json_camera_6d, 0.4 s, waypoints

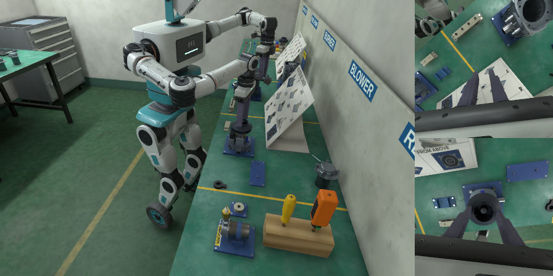R 155 -81 1082, 0 81 58, -44 52 -73, 62. L 300 -340 1330, 0 81 58, 62 -46 64, 26. Base. Camera 713, 0 -81 -58
{"right": {"position": [0.155, -0.081, 1.082], "rotation": [0.897, 0.258, -0.359, -0.442, 0.519, -0.731], "gripper": 0.062}, "left": {"position": [0.300, -0.340, 1.330], "rotation": [-0.783, -0.365, 0.504, 0.622, -0.456, 0.636], "gripper": 0.026}, "base": [0.000, 0.000, 0.000]}

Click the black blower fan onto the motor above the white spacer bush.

{"right": {"position": [0.131, -0.096, 1.026], "rotation": [0.897, 0.260, -0.357, -0.442, 0.519, -0.731], "gripper": 0.088}, "left": {"position": [0.299, -0.340, 1.330], "rotation": [-0.783, -0.365, 0.504, 0.622, -0.456, 0.637], "gripper": 0.026}, "base": [0.000, 0.000, 0.000]}
